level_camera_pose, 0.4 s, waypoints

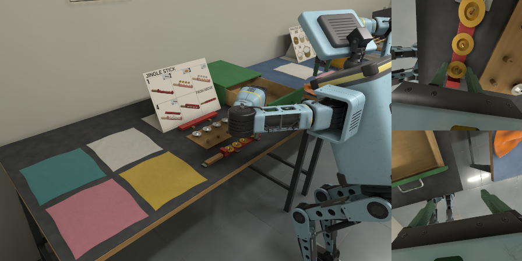R 708 519 1553, 0 100 0, 76 0 65, 110. L 290 715 1193, 0 100 0, -69 0 72, 42. Base. Camera 749, 2 51 86, 100 -3 0
R677630638500600500576500565110 L573679548500600500431500572042 B500500500

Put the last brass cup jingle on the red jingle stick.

L573681548500600501431499573037
